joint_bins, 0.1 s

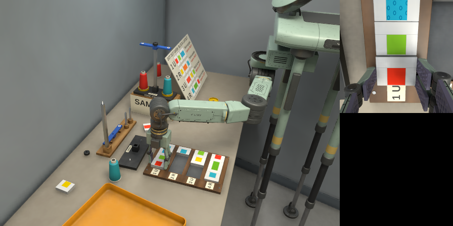R joints -91 93 86 70 88 95 113, 575 522 37, 0 0 -100, -100 3 0, 54. Torso joints 590. Base. Camera 290 1406 859, 22 -81 -54, -96 -28 3

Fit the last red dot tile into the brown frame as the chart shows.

128 128 128 128 128 128 128 95 128 128 128 128
